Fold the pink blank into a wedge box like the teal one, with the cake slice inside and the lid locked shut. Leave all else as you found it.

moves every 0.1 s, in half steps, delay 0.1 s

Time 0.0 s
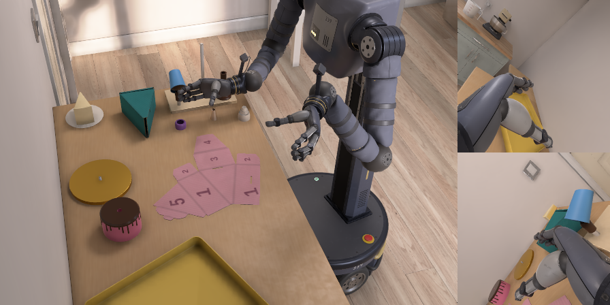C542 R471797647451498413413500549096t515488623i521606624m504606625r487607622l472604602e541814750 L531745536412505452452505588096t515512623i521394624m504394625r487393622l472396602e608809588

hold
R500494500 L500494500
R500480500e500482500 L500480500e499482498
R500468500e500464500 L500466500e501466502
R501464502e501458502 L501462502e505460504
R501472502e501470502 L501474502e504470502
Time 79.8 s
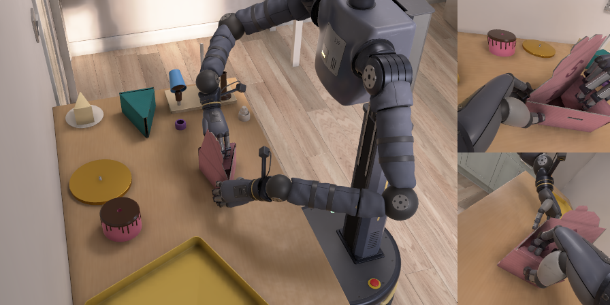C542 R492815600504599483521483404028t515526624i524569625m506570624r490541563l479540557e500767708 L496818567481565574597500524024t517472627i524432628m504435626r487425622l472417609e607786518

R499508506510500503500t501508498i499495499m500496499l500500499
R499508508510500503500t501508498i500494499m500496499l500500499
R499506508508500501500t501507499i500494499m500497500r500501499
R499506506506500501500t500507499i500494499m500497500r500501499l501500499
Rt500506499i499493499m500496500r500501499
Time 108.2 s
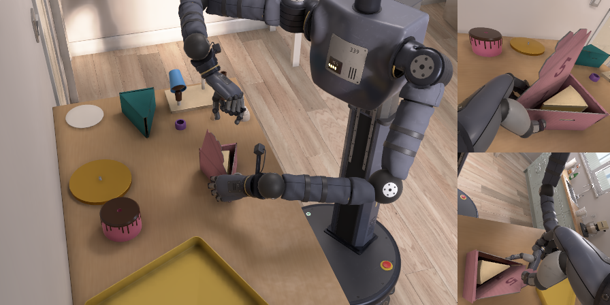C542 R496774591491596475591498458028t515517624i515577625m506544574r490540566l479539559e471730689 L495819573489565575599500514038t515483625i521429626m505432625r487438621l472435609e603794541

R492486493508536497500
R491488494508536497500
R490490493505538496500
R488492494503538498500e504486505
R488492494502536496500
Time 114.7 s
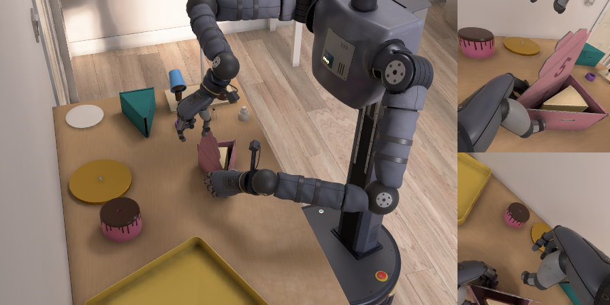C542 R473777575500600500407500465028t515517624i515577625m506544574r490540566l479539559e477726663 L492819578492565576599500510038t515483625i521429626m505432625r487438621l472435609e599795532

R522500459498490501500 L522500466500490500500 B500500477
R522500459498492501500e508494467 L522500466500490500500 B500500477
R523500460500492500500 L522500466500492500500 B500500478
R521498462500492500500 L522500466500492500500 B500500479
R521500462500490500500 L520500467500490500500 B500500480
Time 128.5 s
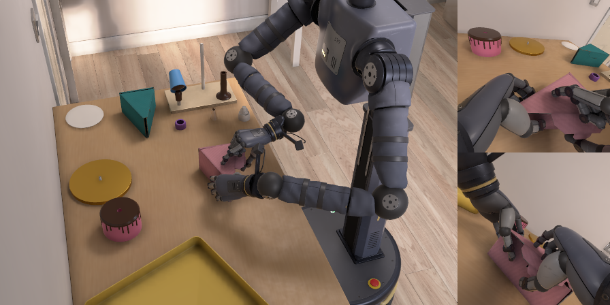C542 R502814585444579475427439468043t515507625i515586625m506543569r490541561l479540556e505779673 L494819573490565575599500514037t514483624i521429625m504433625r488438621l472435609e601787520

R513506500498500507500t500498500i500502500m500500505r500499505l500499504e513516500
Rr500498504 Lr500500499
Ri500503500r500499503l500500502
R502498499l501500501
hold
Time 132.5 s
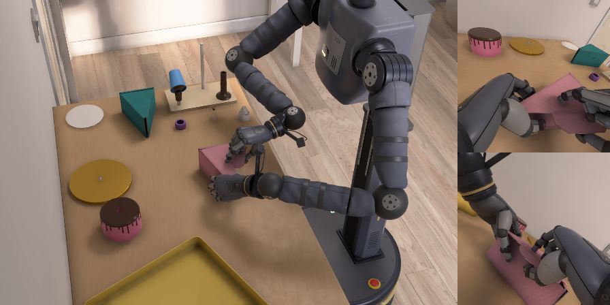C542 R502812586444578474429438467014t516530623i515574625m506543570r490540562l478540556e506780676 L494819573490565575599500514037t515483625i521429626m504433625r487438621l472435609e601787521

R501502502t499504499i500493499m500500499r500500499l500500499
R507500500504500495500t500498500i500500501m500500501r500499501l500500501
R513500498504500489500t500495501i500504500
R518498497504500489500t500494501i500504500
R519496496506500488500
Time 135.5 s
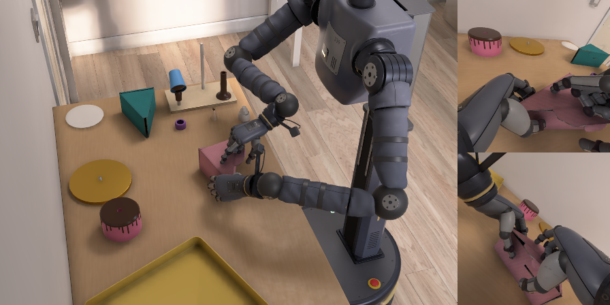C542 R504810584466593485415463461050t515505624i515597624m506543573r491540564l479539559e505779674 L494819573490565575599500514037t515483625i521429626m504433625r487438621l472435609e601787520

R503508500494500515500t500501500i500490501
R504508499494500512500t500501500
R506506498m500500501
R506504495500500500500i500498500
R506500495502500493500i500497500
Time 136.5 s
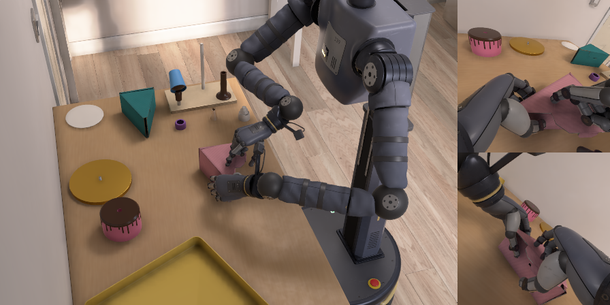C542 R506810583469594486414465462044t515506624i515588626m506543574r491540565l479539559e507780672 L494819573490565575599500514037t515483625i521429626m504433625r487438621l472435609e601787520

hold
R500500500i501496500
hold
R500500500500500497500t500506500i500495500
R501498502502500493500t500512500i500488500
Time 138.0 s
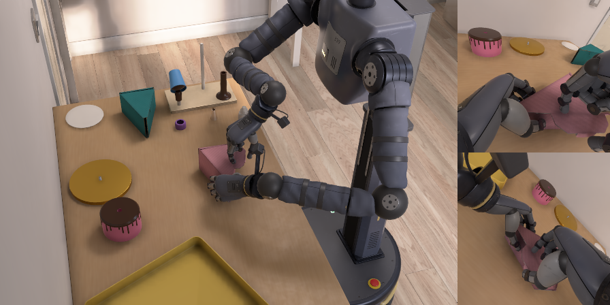C542 R507806584502600501409502459024t515520624i515574625m506543573r490540565l479539559e505777669 L494819573490565575599500514037t515483625i521429626m504432625r487438621l472435609e601787520

R488498501504500492500
R487500502
R487502502500500503500
R490504503496500508500i500500499
R494506502494500515500i500499499
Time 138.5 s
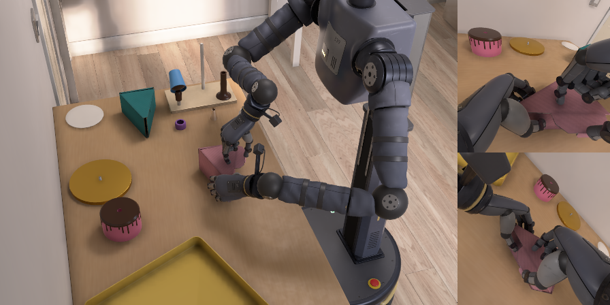C542 R504806584506600503409506458026t515520624i515577626m506543574r490540566l479539560e504776669 L494819573490565575599500514037t515483625i521429626m504432625r487438621l472435609e601787520

R500508503490500520500
R502508503488500521500t500504500i500497500
R505508504488500521500t501514497i501486498m500500498r500500498l500500498
R504508502491500522500t502524494i503477495m500500497r500500497
R502508503492502519500t500496501i500502501m500500501r500500501l500500501
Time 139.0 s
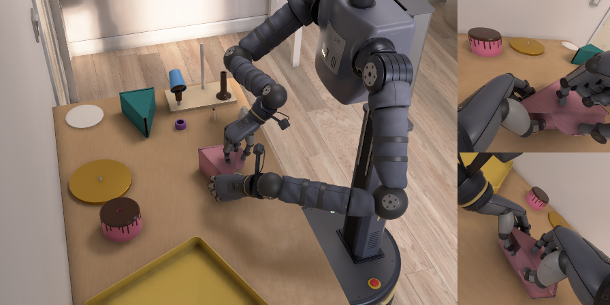C542 R503808585487599494410485459012t516528623i516567624m506543573r490540565l479539559e505778673 L494819573490565575599500514037t515483625i521429626m504432625r487438621l472435609e601787520

R501506502492500513500t499486503l500500501
R501502502496500508500t498480503l500500501e497498502
R501502502t499486501
hold
hold
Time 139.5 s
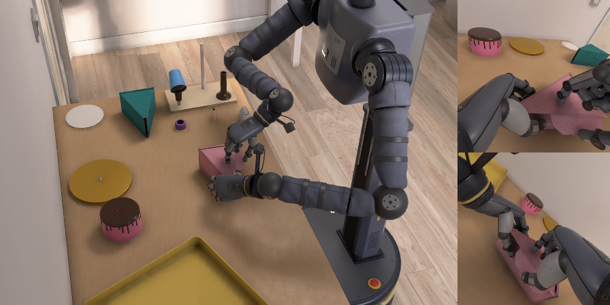C542 R503808585478597490412476460028t515515625i516573626m506543574r490540566l478539559e505779674 L494819573490565575599500514037t515483625i521429626m504432625r487438621l472435609e601787520

Rt500499500
Rt500502500
R497502500498500507500t500503500
R494504499494500512500t500504500
R494504499494500515500t500505500
R496504501492500516500t500506500
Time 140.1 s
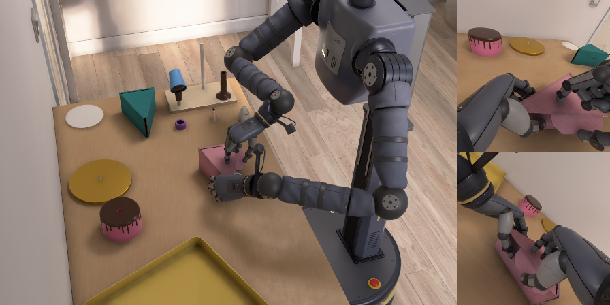C542 R502809585474596488413471461029t515514625i516573626m506543574r490540566l478539559e505779675 L494819573490565575599500514037t515483625i521429626m504432625r487438621l472435609e601787520

R494506502490500517500t500507499
R495506504492500516500t500507499
R497504502496500511500t500507499
Rt500506499
hold
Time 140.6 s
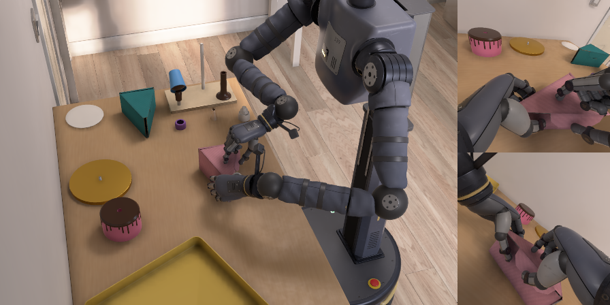C542 R501810585461590482418457463025t515518624i516573626m506543574r490540566l478539559e506781676 L494819573490565575599500514037t515483625i521429626m504432625r487438621l472435609e601787520

hold
Rt500504500i499501500
Ri499501499
hold
hold
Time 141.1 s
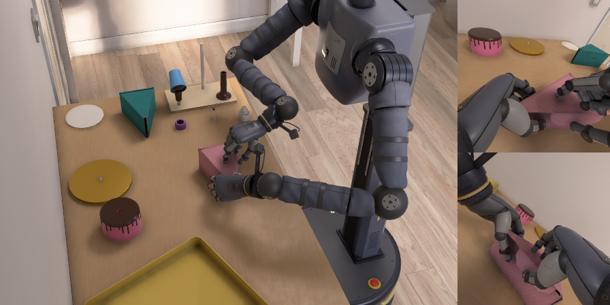C542 R501810585460590482418456463023t515520624i515574626m506543574r490540566l478539559e506781677 L494819573490565575599500514037t515483625i521429626m504432625r487438621l472435609e601787520

R497502502498500504500t501503500
R495504504498500507500
R495504504498502507500
R494504502496502505500
R496504501498500504500 Lt501480496i499515496m501506498r500500501
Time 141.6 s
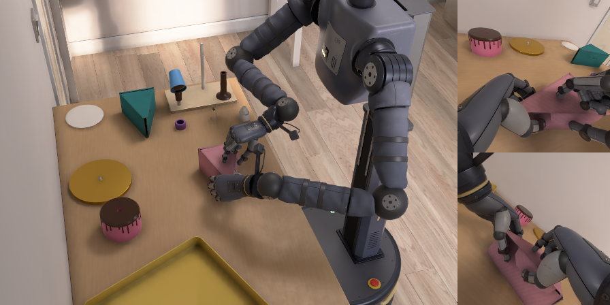C542 R500810585457588481419453464023t516520625i515574625m506543574r490540566l478539559e507781677 L494819573490565575599500514037t515482625i521429626m504432625r487438621l472435609e601787520

R496502501t498503499
hold
Lr501502500
hold
R500498500502498499500e494492499
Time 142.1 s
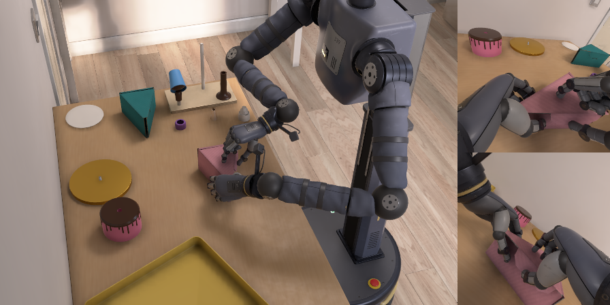C542 R500810585456587480420451464024t516519624i515574625m506543574r490540566l478539559e507781677 L494819573489565575599500514037t515482625i521429626m505432625r488438622l472435609e601787521

R503496500502496496500t497504500e493490500 Lr500500499
R503494500504498492500
R502494499506498488500
hold
R500498500500500497500
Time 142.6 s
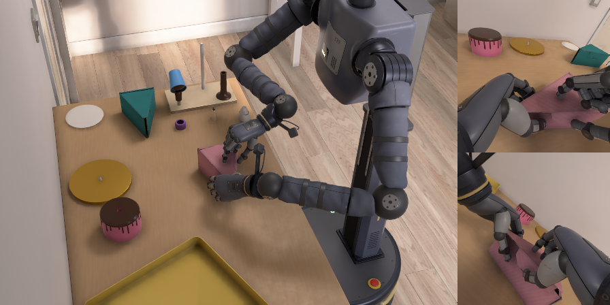C542 R501809585462591482418458461022t514522624i515574625m506543574r490540566l478539559e505780677 L494819573489565575599500514037t515483625i521429626m505432625r488437621l472435609e601787521

R498500501498500501500t499501500
R496502501498500504500t500500499
R494504502
R493504500500500503500
R491504502500500503500t499501500
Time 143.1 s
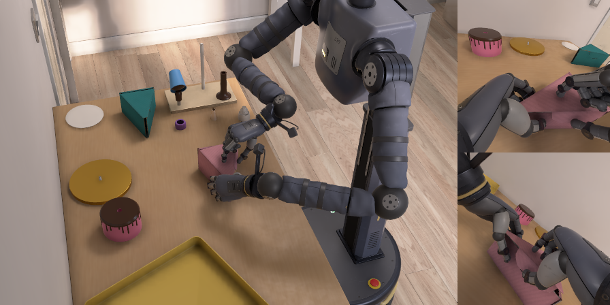C542 R500809585461590481418457462024t515520624i515574625m506543574r490540566l478539559e505780678 L494819573489565575599500514037t515482625i521429626m505432625r488437621l472435609e601787521

R491502502500500503500
hold
R494502502t498503500
Rt498504500
hold
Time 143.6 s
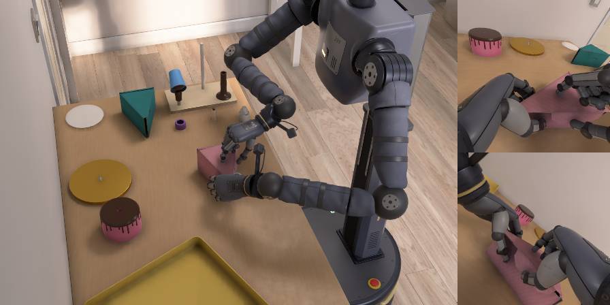C542 R499810585460590481419456462026t516518624i515574625m506543574r490540566l478539559e505779678 L494819573489565575599500514037t515482625i521429626m505432625r488437621l472435609e601787521

Rt497505500
hold
Rt497506500
hold
Rt497506499 Lt499480496r500501500
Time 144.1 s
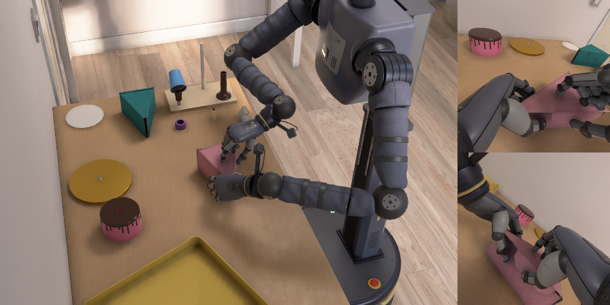C542 R499810586460590481419456462026t516518625i515574625m506543574r490540566l478539559e505779678 L494819573489565575599500514037t516482625i521429626m505432625r488437621l472435609e601787521

R496500501t497506499
R496498501500498500500t497506499
R496496501500496497500t497506499
R496494501502498493500
R493494500505500494500
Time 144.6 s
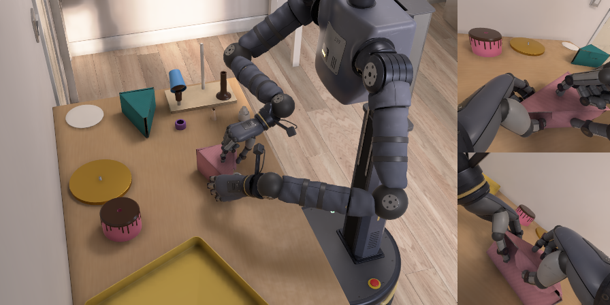C542 R499809585462591481419458460024t515519625i515574625m506543574r490540566l478539559e505779679 L494819573489565575599500514037t516482625i521428626m505432626r488438621l472435609e601787521

Rt498506499
R496500501500500500500
R497504502498500504500
R497506502496500508500t499503499
R498508501496500508500
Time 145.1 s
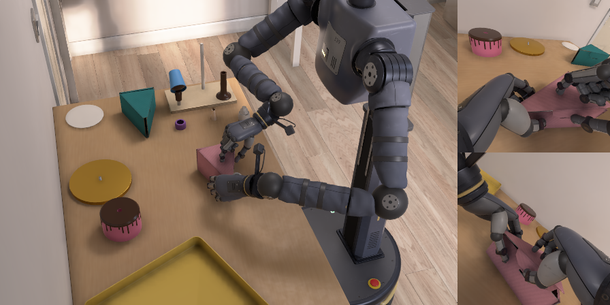C542 R499809586463591482418458460021t514523624i515574625m506543574r490540566l478539559e504779679 L494819573489565575599500514037t515482625i521428626m505432626r488438621l472435609e601787521

R500508500496500508500t500501500
R501508502496500508500e500500503
R501508502498500507500t501500500i500499501
R498504501498500504500 Lt498481496r500502500
Rt500499500
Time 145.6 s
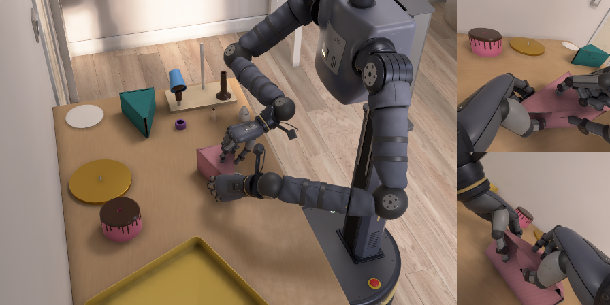C542 R499810586457588479422452461022t515522624i515575625m506543574r490540566l478539559e505779680 L494819573489565575599500514037t515482625i521428626m505432626r488438621l472435609e601787521

Ri501499500
hold
Rt499500500
R500504500t499500500i500499500
R500506500500500503500
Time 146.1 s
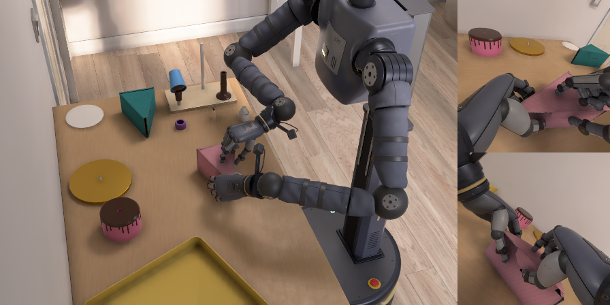C542 R498810586456587478422451461023t515521624i515574626m506543574r490540566l478539559e505779680 L494819573489565575599500514037t515482625i521428626m505432626r488438621l472435609e601787521

R503508500496500508500
R504510502494498509500i500498500
R504510502494498509500t499500501
R504510502496498508500
R503508500498498507500
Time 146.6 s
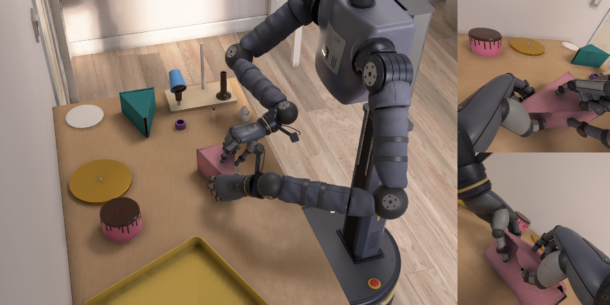C542 R499811586450583474426444463025t515519625i515576626m506543574r490540566l478539559e506781681 L494819573489565575599500514037t515482625i521428626m505432625r488438621l472435609e601787521

R498506501i500495499
R496506501t500501499
R494504502i501494499
R493504500t500502499
Rt499503499
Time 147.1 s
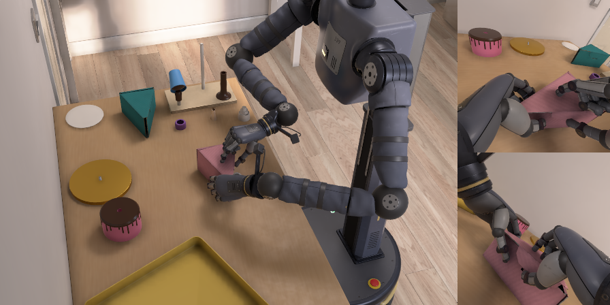C542 R499811586448581473428441463027t515518625i515575625m506543574r490540566l478539559e506781681 L494819573489565575599500514037t515482625i521428626m505432626r488438621l472435609e601787521

Ri500495500
Rt499504500i500495500
Rt499505500
R497506502t499502500i500498500
R497508502
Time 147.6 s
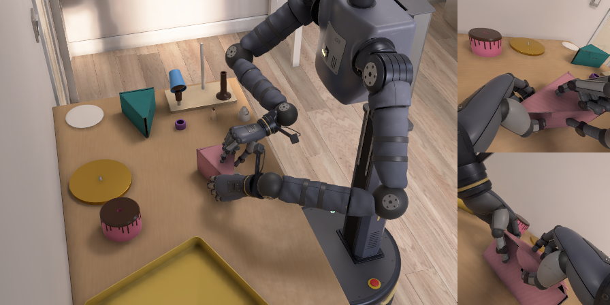C542 R498811586448581473428441463026t515518624i515574625m506543574r490540566l478539559e506781681 L494819573489565575599500514037t515482625i521428626m505432626r488438621l472435609e601787521

R500510503i500499500
R501512504
Rt499501500 Lt497481496
R497510502t499500500i500497500
hold
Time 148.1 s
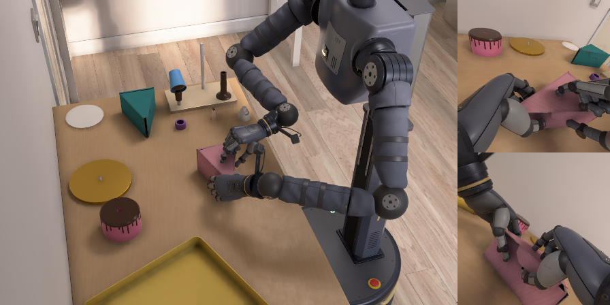C542 R499812586448581473428441463027t515518624i515577625m506543574r490540566l478539559e507781682 L494819573489565575599500514037t515482625i521428626m505432626r488438621l472435609e601787521

hold
hold
hold
hold
Rt498501499
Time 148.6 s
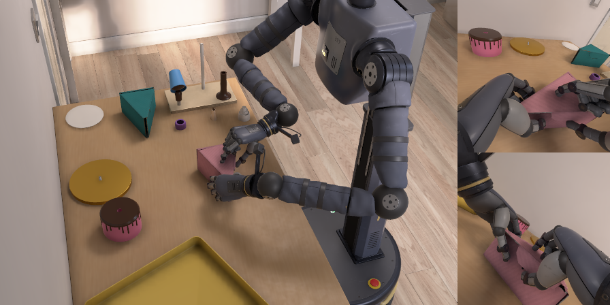C542 R499812586448581472428441463029t515517625i515577625m506543574r490540566l478539559e507781682 L494819573489565575599500514037t515482625i521428626m505432626r488438621l472435609e601787521

hold
R498510501
Rt498502500
R500512503
Rt498503500
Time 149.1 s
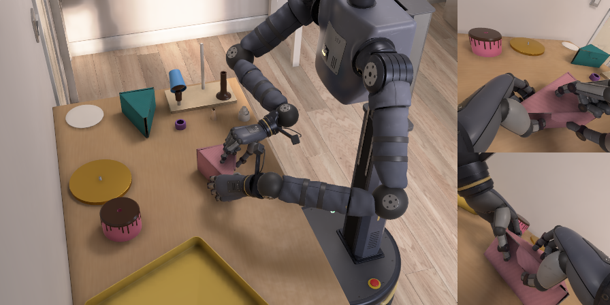C542 R499812586447580472428441463030t515516624i515578625m506543574r490540566l478539559e507782681 L494819573489565575599500514037t515482625i521428626m505432626r488438621l472435609e601787521

R497510502
Rt499504500i501494500
Rt500508499i501491499m500500498r500500498l500500499
Rm500500497r500500497l501500498
Rm500500497
R494508499r500501498l500501498
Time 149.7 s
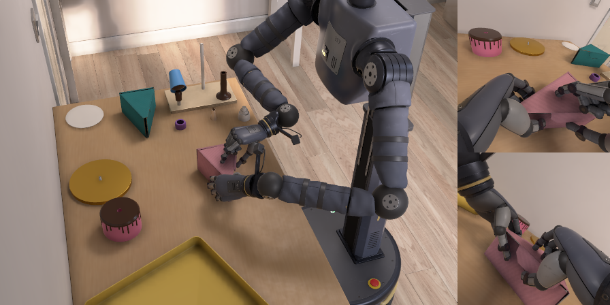C542 R499813586447580472428441464029t516517624i515579625m506543572r490540564l479539558e507782682 L494819573489565575599500514037t515482625i521428626m505432626r488438621l472435609e601787521

R492506499
R492504499
R490504500e493492498
hold
hold
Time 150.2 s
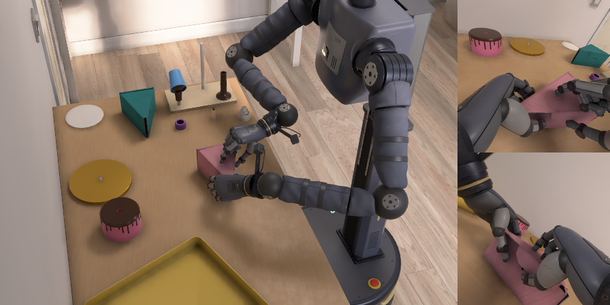C542 R498812586447580472428441463028t515517624i515576625m506543571r490541562l478540556e506781681 L494819573489565575599500514037t514482625i521428626m504432626r488438622l472435609e601787521

R493508500
hold
hold
Rt501507499i500496500
hold
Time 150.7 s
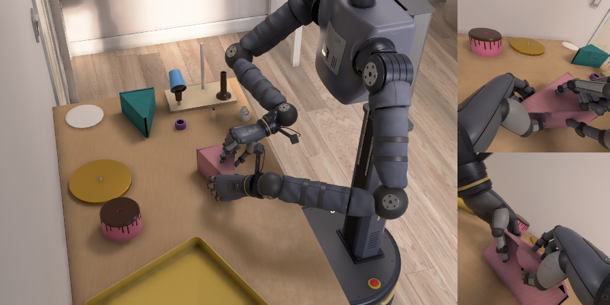C542 R498812586448581472428441463027t515517624i515575625m506543571r490541562l478540556e506781681 L494819573489565575599500514037t514482625i521428626m504432626r488438622l472435609e601787521

Lt499481496m500506499r500502499
hold
hold
R493506500507502490500
R493504500510502483500
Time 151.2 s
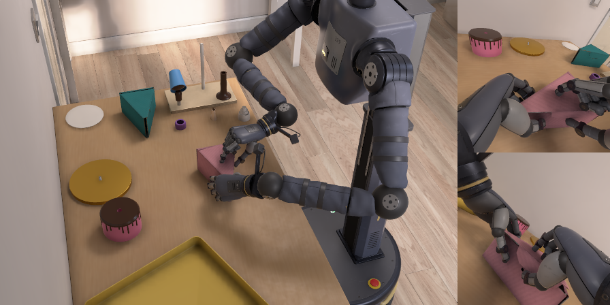C542 R498812586448581473428441463026t515518624i515575625m506543571r490541562l478540556e506781681 L494819573489565575599500514037t515482625i520428626m504432626r488438621l472435609e601787521

R493504500511502482500 Lr500503499
R493506500511500482500t500505500
R491506502511500482500i501495500
R491506502511502482500
R494510502508502487500
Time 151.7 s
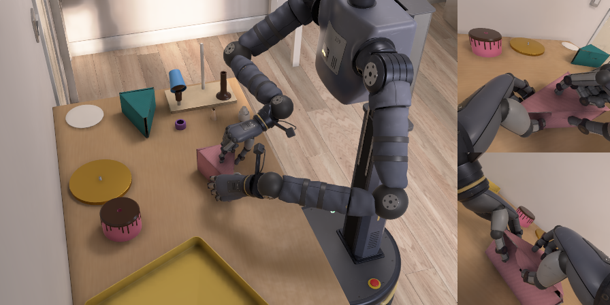C542 R498810586461590479420456459024t517520624i515574625m506543571r490541562l478540556e505779681 L494819573489565575599500514037t514482625i520428626m504432626r487438621l472435609e601787521

hold
hold
hold
R498516504503500500500t499503500i500497500r500500501l501500501
R501516504501500504500t499501500i500499500m500500501r500500502
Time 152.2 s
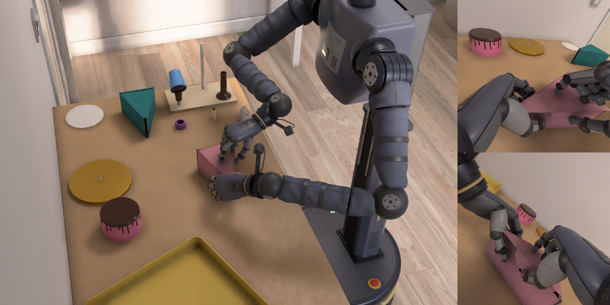C542 R498810586463591480419458459024t517520624i515574625m506543571r490541562l478540557e504779681 L494819573489565575599500514037t514482625i520428626m504432626r487438621l472435609e601787521

R501516504500500503500t498498500i499501500m500500503l500500502
R501516504501500502500t498496500i500501500r499500502e500500503
Re498498501
Rt498498500l500499501
Ri500498501r500499501
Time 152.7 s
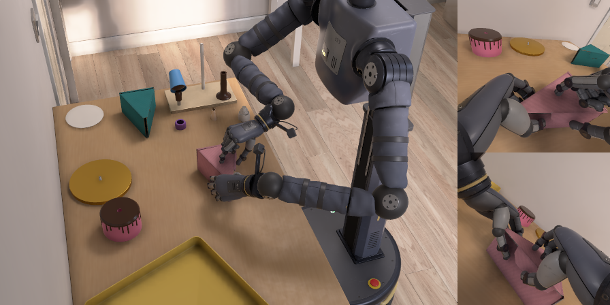C542 R499811586459589479421454459029t517516624i515578625m506543574r490541565l478540559e505779681 L494819573489565575599500514037t515482625i520428626m504432626r487439621l472435609e601787521

Rt498506499i500495500
Rt499510499i500493500m500500498r500500498l501500499
Rm500500497l501501498
R494510502498500504500
R493512500494502512500i501493499r500500499
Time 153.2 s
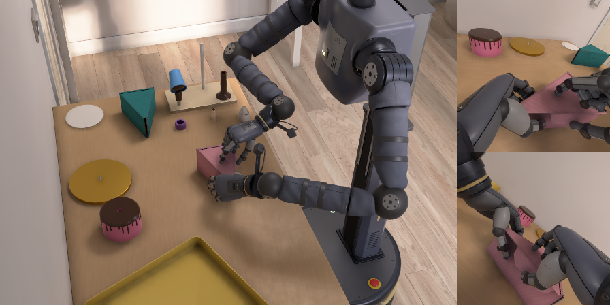C542 R499811586459589478421454459028t516517624i515578626m506543571r490540564l479540558e505779681 L494819573489565575599500514037t515482625i520428626m504432626r487438621l472435609e601787521

R490512500492502516500l500500499
R490512500494500515500
R487512500496500511500 Lm501507497
R487512500498502507500i500498500
Rt501507499
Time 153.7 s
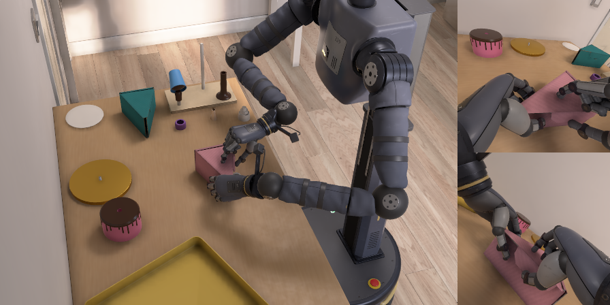C542 R499812586449582473427443463025t515518624i516574625m506543571r490540563l479540557e506781682 L494819573489565575599501515037t515480624i520427626m504431626r487438621l472435609e601787521

hold
Ri500497500
hold
R489508498t501506500
R490508497502496499500t501503500i500499500
R492506496505490494500t500499500i500501500e486484508
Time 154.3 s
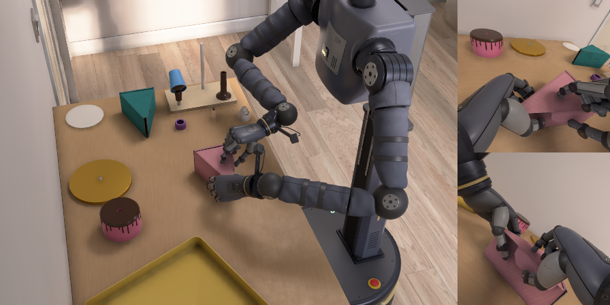C542 R498812586449582473427442463025t515519624i515574625m506543571r490540563l479540557e506781682 L494819573489565575599500515037t515480624i520427626m504430626r487438621l472435609e601787521

R496504495507490490500t500499500i500502500e486482505
R501502494507496490500t500498500i501503500
R505502494506500491500t500497500i501504500
R508500494506500491500t500490500i501510500m500500501r500500501l500500501
R509500496506498491500t499488500i500511500m500500502r500500502
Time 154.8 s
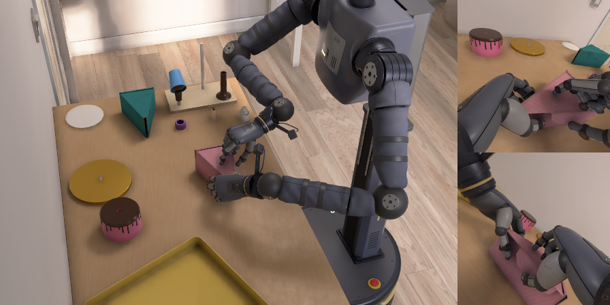C542 R499812585457587476425451457032t515515624i515580625m506543571r490540563l478540557e504778682 L494819573489565575599500514037t514481624i520428626m505431626r487439621l472435609e601787521

R508498497504498492500t500491500i500510500m500500503l500500502
R506500495504500492500t500498500r500500502
R506500495504500492500i500502500
R508500497504500495500i500499500l501499501
R509500498502500496500
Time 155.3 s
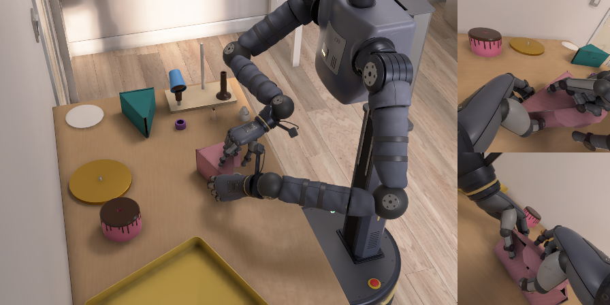C542 R501812584464591479421458454047t515506624i515593625m506543574r490540566l478540559e504778680 L494819573490565575599500514037t514481624i521428626m505432626r487439621l472435609e601787520

Ri501496501
R504502499502500499500i501494501
Ri501493501
Ri501492501
Ri501492501
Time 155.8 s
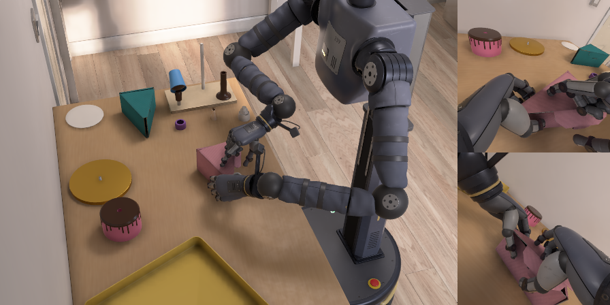C542 R502812584465591480421459454047t515506624i515592625m506543574r490540566l479539560e505779679 L494819573490565575599500514037t514482624i521429625m505432625r487439621l472435609e601787520

Ri501491501
Lt501480496r501502499
Ri500492500
Ri500492500
Rt500504501i500495500
